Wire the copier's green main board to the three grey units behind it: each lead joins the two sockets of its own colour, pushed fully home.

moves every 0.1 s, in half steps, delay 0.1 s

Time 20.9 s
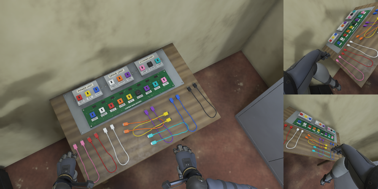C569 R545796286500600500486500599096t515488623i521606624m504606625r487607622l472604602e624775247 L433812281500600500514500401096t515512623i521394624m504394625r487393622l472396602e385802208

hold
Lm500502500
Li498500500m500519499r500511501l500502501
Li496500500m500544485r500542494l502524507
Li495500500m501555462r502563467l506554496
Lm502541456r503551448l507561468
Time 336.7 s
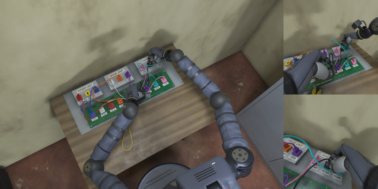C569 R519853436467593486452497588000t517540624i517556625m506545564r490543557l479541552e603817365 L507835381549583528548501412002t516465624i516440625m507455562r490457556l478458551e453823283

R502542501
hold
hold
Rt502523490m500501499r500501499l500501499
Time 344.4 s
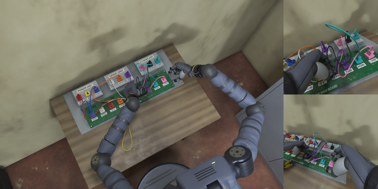C569 R547833402451583474452500588014t515527624i515567625m507544574r490540566l479539560e647819353 L502859392533592520548502412002t516465624i516440625m507455562r490457556l478458551e460825289

L497534497t504465483i507533483
hold
hold
L499532497
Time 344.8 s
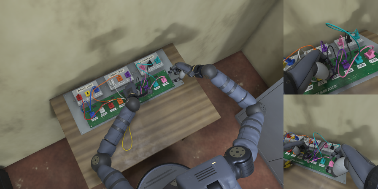C569 R547833402451583474452499588014t515527624i515567625m507544574r490540566l479539560e647819353 L502860392533592521548503413002t517465624i516440625m507455562r490457556l478458551e460825289

hold
hold
L497536497496504498500
L497540497497506497500
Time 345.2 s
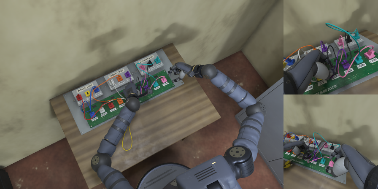C569 R547833402451583474452499588014t515527624i515567625m507544574r490540566l479539560e647819353 L502860392533592521548503412002t517465624i516440625m507455562r490457556l478458551e460825289

L495538496
hold
hold
hold
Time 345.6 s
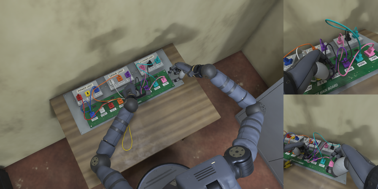C569 R547833402451583474452500588014t515527624i515567625m507544574r490540566l479539560e647819353 L501862392535592520546502411002t518465624i516440625m507455562r490457556l478458551e460826288

hold
hold
hold
hold
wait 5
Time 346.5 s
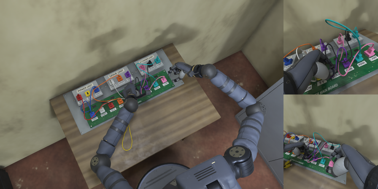C569 R547833402451583474452500588014t515527624i515567625m507544574r490540566l479539560e647819353 L501862392535592520546502411002t518465624i516440625m507455562r490457556l478458551e460826288

hold
hold
hold
hold
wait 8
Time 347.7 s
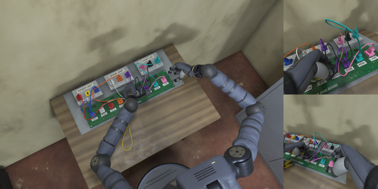C569 R547833402451583474452500588014t515527624i515567625m507544574r490540566l479539560e647819353 L501862392535592520546502411002t518465624i516440625m507455562r490457556l478458551e460826288

hold
hold
hold
hold
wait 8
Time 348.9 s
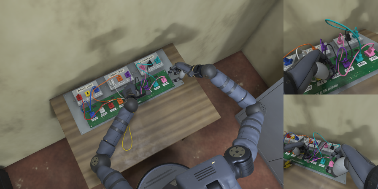C569 R547833402451583474452500588014t515527624i515567625m507544574r490540566l479539560e647819353 L501862392535592520546502411002t518465624i516440625m507455562r490457556l478458551e460826288

hold
L502520496
hold
hold
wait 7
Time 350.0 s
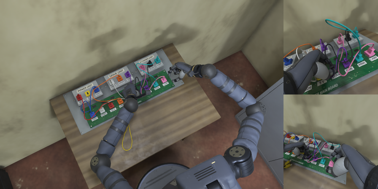C569 R547833403451583474452500588014t515527624i515567625m507544574r490540566l479539560e647819353 L501862392535592520546502411002t518465624i516440625m507455562r490457556l478458551e460826288

hold
hold
hold
hold
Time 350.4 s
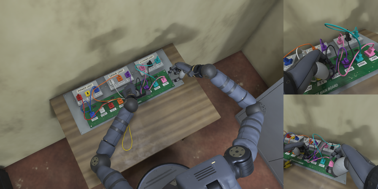C569 R547833403451583474452500588014t515527624i515567625m507544574r490540566l479539560e647819353 L501862392535592520546502411002t518465624i516440625m507455562r490457556l478458551e460826288

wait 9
Lt502465482i507534482
hold
hold
hold
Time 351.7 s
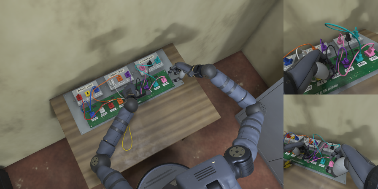C569 R547833403451583474452500588014t515527624i515567625m507544574r490540566l479539560e647819353 L501862392535592520546502411002t518465624i516440625m507455562r490457556l478458551e460826288

hold
hold
hold
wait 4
L501512498
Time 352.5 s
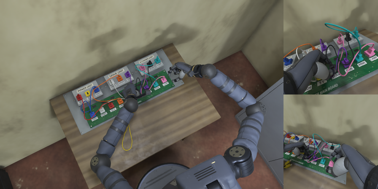C569 R547833403451583474452500588014t515527624i515567625m507544574r490540566l479539560e647819353 L501862392535592520546502411002t518465624i516440625m507455562r490457556l478458551e460826288

L502508501t502465483
L503506499t501474488i505526488m500500502r500501502l500501501
Lt499492497i502509497m500501504r500502506l501503503
L501508498t498505500i500497500m499501509r501503507l501502507
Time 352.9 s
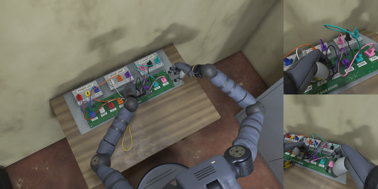C569 R547833403451583474452500588014t515527624i515567625m507544574r490540566l479539560e647819353 L501862392534592519546501411002t517465624i515439625m507455563r490458557l478459552e460826288

Lt498507500i500496500m499501506r500502507
Lt497507500i499496500
Lm500500502l500500502
Lt498504500i499500500m500500502r500500502
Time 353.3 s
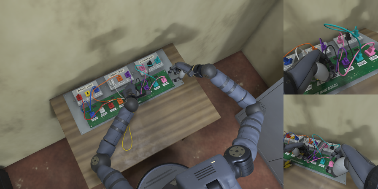C569 R547833403451583474452500588014t515527624i515567625m507544574r490540566l479539560e647819353 L501863392534592519546501411010t515471624i515435625m506457570r490460565l479461558e460826288

Lt499502501m500500502
L500496500i500501500m500500502
L500490500501500498500t500499501m500500502
L499482502502500496500t500498500
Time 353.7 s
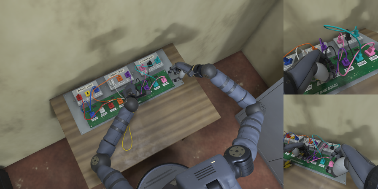C569 R547833403451583474452500588014t515527624i515567625m507544574r490540566l479539560e647819353 L501862392535592519546501411013t514474625i515435625m506457573r490460566l478461559e460826288

L497480501502498496500t501498500
L497480501502498496500m500499501
L497480501502498496500
L497482501502498496500
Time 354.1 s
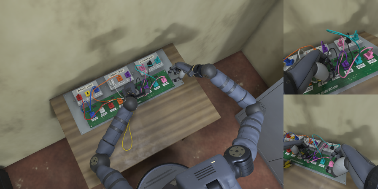C569 R547833403451583474452500588014t515527624i515567625m507544574r490540566l479539560e647819353 L501858392537591520547500412011t515472625i515435625m506457574r490460566l478461559e459825288

L498486499
hold
hold
hold
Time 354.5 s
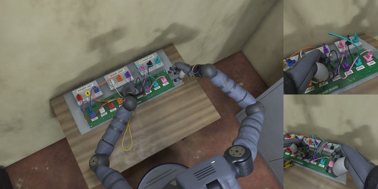C569 R547833403451583474452500588014t515527624i515567625m507544574r490540566l479539560e647819353 L501856392538590521548500412011t515472625i515435625m506456574r490460566l478461559e459824288

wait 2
L498500504501498498500
L498498505t500494499i500504500
Li500505500
Lt500494500i500505500
Lt500496500i501505500
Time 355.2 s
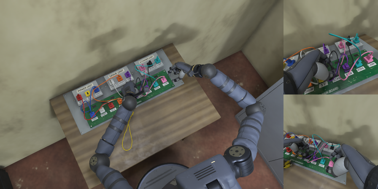C569 R547833403451583474452500588014t515527624i515567625m507544574r490540566l479539560e647819353 L500855393539590522548500413005t515468624i515438625m506456574r490460566l478461559e459824288

Lt500497500i501505500
Lt500496500i501505500
Lt500497499i500503499
Lt501489497i502510497m500500497r500499498l501500498
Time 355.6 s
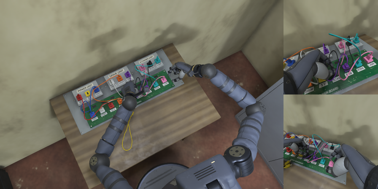C569 R547833403451583474452500588014t515527624i515567625m507544574r490540566l479539560e647819353 L501855393539590522548500413000t515465625i516443626m506456574r490460566l478461559e459824288

L500502500t500491497i501509497r500500497
L503508497t500492497i501508497m500500497r500500497l501500497
L507514494t500492497i501509497m500500497r500500497
L505520494t500491497m500500497r500500497l500500498
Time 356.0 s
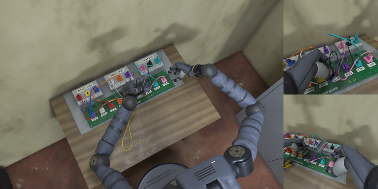C569 R547833403451583474452500588014t515527624i515567625m507544574r490540566l479539560e647819353 L501855393539590522548500413000t516461624i516446625m506456571r490460564l479461557e459825288

L502528496t500489497i502511496m500500497r500500497l500500498
L500534496t500488496i502512495m500500497r500499498l500499498
L498536495t500487496i502513495m500500497r500499498
L498542495t500486495i502514494l500499499
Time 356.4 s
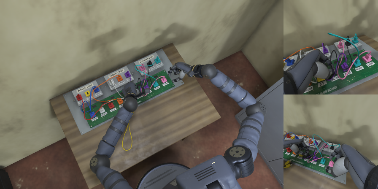C569 R547833402451583474452500588014t515527624i515567625m507544574r490540566l479539560e647819353 L502856392539589523548502412000t516461624i517445625m506456568r490460560l479460554e459826288

L500544496t500485495i502516494r500499499
L500542496t501484494i503517493
hold
Lt500483493i503519492r499499499l500500499
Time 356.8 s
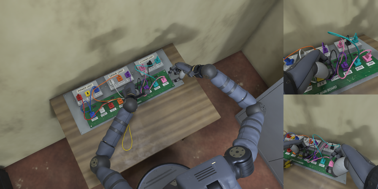C569 R547833402451583474452499588014t515527624i515567625m507544574r490540566l479539560e647819353 L502857392539589524548503412000t517460624i517445625m506456566r490459559l478459553e459827287

Lt499482493i501520491m500500499l500499499
Lt499481492i501521490r500499499
Lt500480491i502523489m500499499r500499499
hold
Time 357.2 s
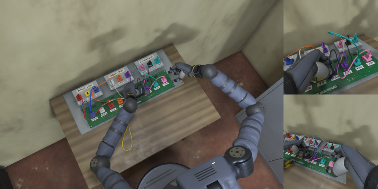C569 R547833402451583474452499588014t515527624i515567625m507544574r490540566l479539560e647819353 L502857392539589524548503412000t516460623i516445625m506456565r490458558l478459553e459827287

Lt502478490i505524488m500499499r500500498l500500499
R497502501t500504500i500496500 L497534497m500500499r500500499
R500502491501498498500i500495500 L499520497t501486494i503516493m500501501r500501501l501501501e500494504
R504502476504496495500t500504500i500495500 L502508501t499502499i500500498m500501505r500501504l501502503
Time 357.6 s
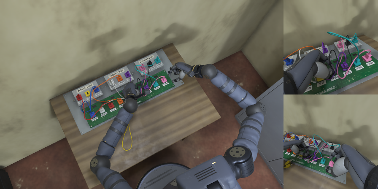C569 R547833402451583474452499588013t515527624i515567625m507544574r490540566l479539560e647819353 L502857392539589524548503412000t517460623i516445625m506455564r490457557l478459552e459827287

R508500449510492491500t500501500i500499500 L502504501t498514501i498489500m500501508r500502508l500501505
R510500428516490488500t500507498i501493498m500500499r500500499l500500499 Lt498515501i498486500m500500505l500501504
R502500422521488483500t499502500i500498500m499500500r500501500l500500499e526480492 L497498497t499515501i498485501
R490502425522488481500t500506498i501493498m500500499r500500499 L494490495t500506501i499493501m500500502r500500502l500500502
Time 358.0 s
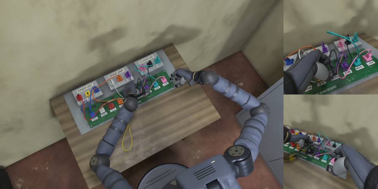C569 R549834392458588478448496585006t515532624i516561625m507544574r490540566l479539560e653817350 L502857392539590522548500413008t515470624i516437625m506456571r490460564l478460556e459825288

R472504444522488481500t501513496i502486495m500500497r500500497l500500498 L483476494498502499500t500501500i500499500
R457506459519486482500t500501500i500498500m500500501r499500500l500500501 L475464491495506496500i500502500m500500502r500500501l500500502
R448506468519486482500t501506498i501495498m500500499r500500499l500500499 L473448488492514494500m500500502l501500501
R444508473522486481500t500493503i499509503m500500502r500500502l500500502 L472438483489520491500t500499500
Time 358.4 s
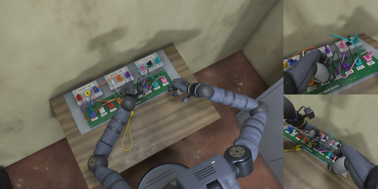C569 R544835379472596490439490578000t515540622i517552623m506544572r490540564l479539558e649817353 L499852391540589520547498412017t515475624i515430625m507456573r490460566l478460558e456823287

R444508473523486482500 L478430475488524488500l501500501
R444508473523486482500t499494502 L488434462488526488500
R444510473522488481500 L499452443490528489500
R444510473522488481500 L507472424491530490500
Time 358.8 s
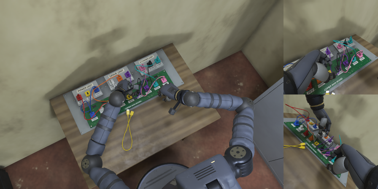C569 R532836374486599505429487569003t515534625i516560626m506544574r490540566l478539560e632821359 L495838384549587504530487405016t515475624i515431625m507456574r490460566l479461560e451815286

R444510473522486481500 L513490412494530489500e467506452
R444508473521486483500 L516500406496530489500
R447508472521488483500 L503500409499532493500
R447510472523488482500 L484498418502532495500
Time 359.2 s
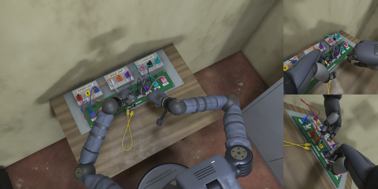C569 R520839369499598520421487559004t515533624i516561626m506544574r490540566l478539560e615821363 L498834365555583489507482402016t515475624i515431625m507456574r490460566l479461560e444816276

R446512474523486482500 L458496433504532495500
R444512473522486481500 L435494445507532499500
R444510473521488483500 L421490452511530500500
R446510474521488483500e428482494 L416488454512530503500
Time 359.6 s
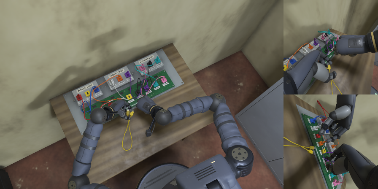C569 R509841363510592538413489549004t515533624i516561626m506544574r490540566l478539560e597820363 L489833349553582479483486403016t515475624i515431625m507456574r490460566l479461560e438817264

R452518474522486481500 L415488455512528508500
R458530477522486481500 L414488457514528508500
R466546483521488483500 L415488455513526510500
R473560486520488485500 L417488456515524511500
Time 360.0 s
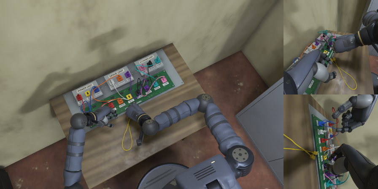C569 R498845358518583554408495539004t515533624i516561626m506544574r490540566l478539560e582818361 L470830339544587477462495408016t515475624i515431625m507456574r490460566l479461560e433815254

R483566490516490488500 L424488460513520510500
R488562492512492492500 L433490464509514509500
R492546494506494496500 L450492474
R497530497e495506496 L470496484501502503500
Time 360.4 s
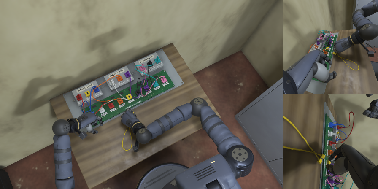C569 R494858356521573565405499531004t515533624i516561626m506544574r490540566l478539560e577822357 L452828330535592480449500414016t515475624i515431625m507456574r490460566l479461560e431812247

R498514499500500500500 L485498493
hold
R500498500500500500500
hold
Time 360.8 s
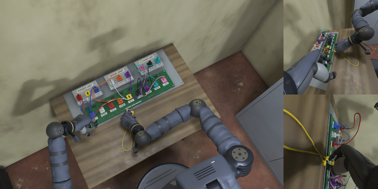C569 R493862356521572566405500530004t515533624i516561626m506544574r490540566l478539560e576822356 L448827328533592480448500414016t515475624i515431625m507456574r490460566l479461560e430811246

hold
hold
R503510499
R504522500
R504526500
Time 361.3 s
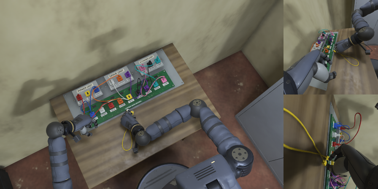C569 R493863356521572566405500530004t515533624i516561626m506544574r490540566l478539560e576823356 L448827328533592480448500414016t515475624i515431625m507456574r490460566l479461560e430811246

R502526501
R502522501
R501514498
R500506500
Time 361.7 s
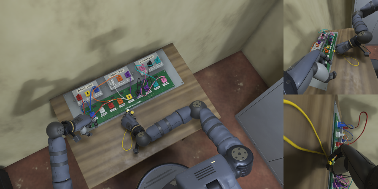C569 R494868356521572566405500531004t515533624i516561626m506544574r490540566l478539560e577825355 L448827328533592480448500414016t515475624i515431625m507456574r490460566l479461560e430811246

R500502500i499500500
hold
Rt500504500i500496500
Rt500505500i500495500
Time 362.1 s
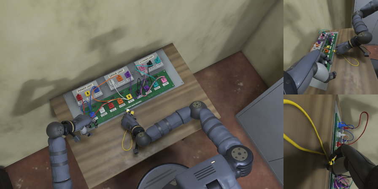C569 R494869356521572566405500530004t515533624i515560626m506544574r490540566l478539560e577826355 L448827328533592480448500414016t515475624i515431625m507456574r490460566l479461560e430811246

Rt500505500i501494500
Rt500505500i501493500
Rt500504500i501493499
Rt500505500i501495499
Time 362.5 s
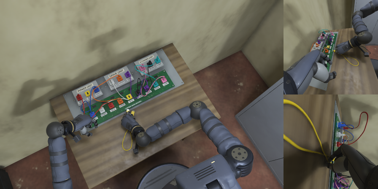C569 R493869356521572566405500530000t515539625i516555626m506544574r490540566l478539560e577826355 L448827328533592480448500414016t515475624i515431625m507456574r490460566l479461560e430811246

Rt500504500i501495499
Rt501509497i502489497m500500499r500500499l501500499
Rt501509496i502488496m500500497r500500497l501500497
Rt501510496
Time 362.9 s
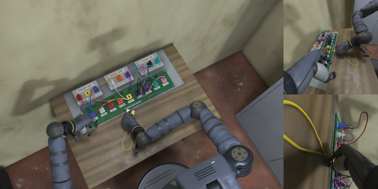C569 R494869356521572566405500530000t515539625i516554626m506544574r490540566l479539559e577826355 L448827328533592480448500414016t515475624i515431625m507456574r490460566l479461560e430811246

Rm500500497r500500497
Rm500500498r500501498l500501498
Rm500500498
Rr500501499
R503500499
R508498497
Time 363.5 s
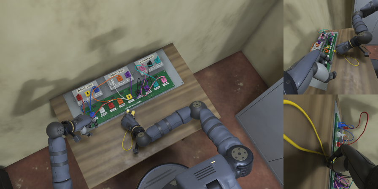C569 R493869356521572566405500530000t515539625i516554626m506544569r490541562l479540556e577826355 L448827328533592480448500414016t515475624i515431625m507456574r490460566l479461560e430811246

R517498492
R523498488m500500499r500500499
R527498488m500500498r500501498l500500499
R528500486m500500497l500501498
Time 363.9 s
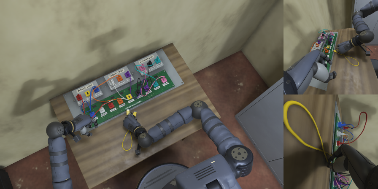C569 R497869354521572566405500530000t515539625i516554626m506544569r490541562l479540556e579826355 L448827328533592480448500414016t515475624i515431625m507456574r490460566l479461560e430811246

R523500488r499501498
R517500492
R509500495t500506498i501494498m500500501r500499500l501499501
Rt500499499i500502499m500500505r500500502l500500502
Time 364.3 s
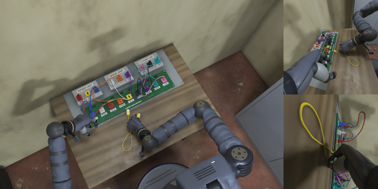C569 R502869352521572566405500530000t515539625i516554626m506544566r490542559l478541554e583827356 L448827328533592480448500414016t515475624i515431625m507456574r490460566l479461560e430811246

Rt500494499i499507499m500499507r500497504l500499505
Rt500493500i499508499m500500506r500497504l500499504
Rm500500502r500498503
Rm500500501r500500502
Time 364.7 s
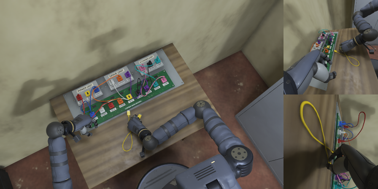C569 R502869352521572566405500530002t515534624i516559625m507543573r490539563l478540558e583827356 L448827328533592480448500414016t515475624i515431625m507456574r490460566l479461560e430811246

Ri500501500r500501501l501500501
Rr500501501
R500496500r500501501
R500490500503500499500r500501501e494490504
R501484498508500497500t500501500e486486502
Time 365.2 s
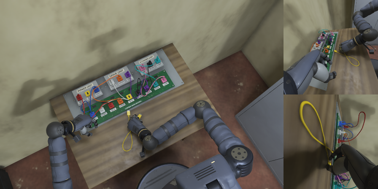C569 R502868352521572566405500530006t515532625i516562625m507543574r490540565l479539559e583827356 L448827328533592480448500414016t515475624i515431625m507456574r490460566l479461560e430811246

R501482498513500495500t500495500i499505501
R500482504518500495500
R501482512520500494500
R504484515518500495500i500502500
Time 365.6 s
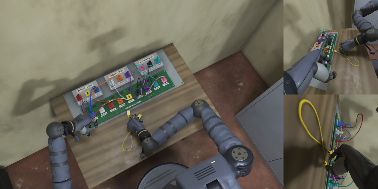C569 R502864352523565573405500530011t515529625i515565626m507543574r490540566l479539559e580825356 L448827328533592480448500414016t515475624i515431625m507456574r490460566l479461560e430811246

R505488513513500495500
R503492508508500497500
hold
hold
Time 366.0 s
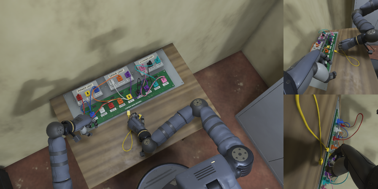C569 R503861355525556579405500530013t515527625i515567626m507543574r490540566l479539559e578823357 L448827328533592480448500414016t515475624i515431625m507456574r490460566l479461560e430811246

hold
hold
R500506500497506501500
R499512497492512503500
R495518496489518506500
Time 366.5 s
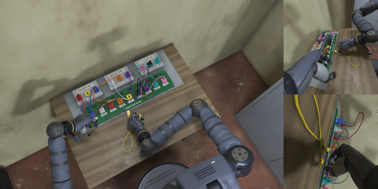C569 R503862355527557577406500533013t515527625i515567626m507543574r490540566l479539559e578823356 L448827328533592480448500414016t515475624i515431625m507456574r490460566l479461560e430811246

R495522498489522506500
R498524499489520506500
R501522503489516504500
R503518508492508503500
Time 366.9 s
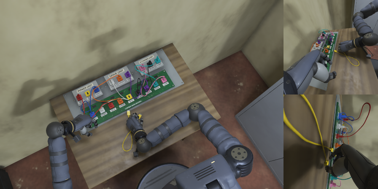C569 R503867354536565567412500547013t515527625i515567626m507543574r490540566l479539559e575828353 L448827328533592480448500414016t515475624i515431625m507456574r490460566l479461560e430811246

R505512509
R504506506
hold
R503504503500502500500
